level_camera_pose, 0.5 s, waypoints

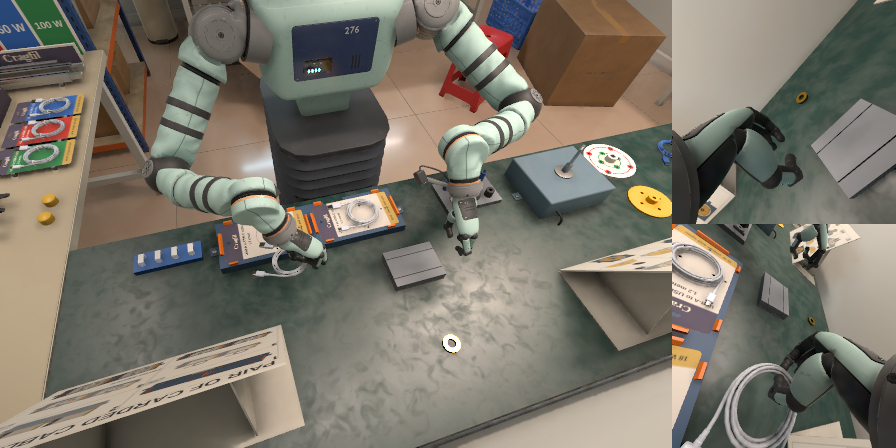R -46 640 363, -8 100 0, 96 8 -26, 2, tips 15 27 91, 16 46 91, 6 38 53. L 264 622 406, 0 100 0, -28 0 96, 12, tips 14 -22 91, 14 -57 92, 5 -37 62. Base. Camera 723, 2 81 59, 100 -2 0
R489660341492600500596508474002t500500500i500500500m500500500 L566655352500600500472500596012t500500500i500500500m500500500 B500500500

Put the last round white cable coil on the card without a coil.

R478663365488599499598512515000t501508496i501495497 L566655352500600500471500596012
